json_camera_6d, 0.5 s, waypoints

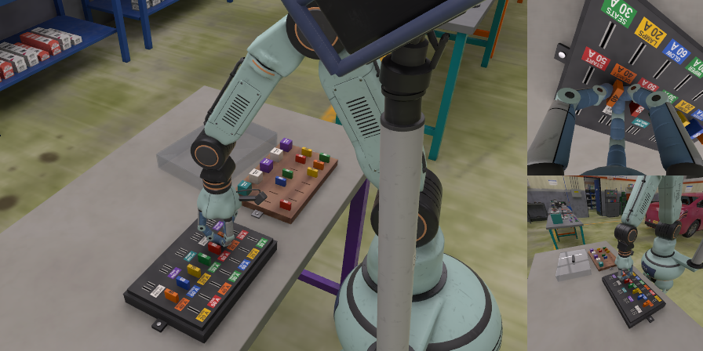R -93 141 1201, 2 80 60, -51 53 -68, 3, tips 0 -11 144, 5 7 143, -4 7 142. Base. Camera 904, 0 -79 -62
{"arm": {"position": [-0.093, 0.141, 1.201], "rotation": [0.862, 0.290, -0.416, -0.506, 0.530, -0.680], "gripper": 0.003, "thumb": [0.000, -0.011, 0.144], "index": [0.005, 0.007, 0.143], "middle": [-0.004, 0.007, 0.142]}, "base": [0.000, 0.000, 0.000]}

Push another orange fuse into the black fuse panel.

{"arm": {"position": [-0.093, 0.140, 1.200], "rotation": [0.862, 0.289, -0.416, -0.506, 0.530, -0.680], "gripper": 0.003, "thumb": [0.000, -0.013, 0.145], "index": [0.007, 0.008, 0.144], "middle": [-0.006, 0.008, 0.142]}, "base": [0.000, 0.000, 0.001]}
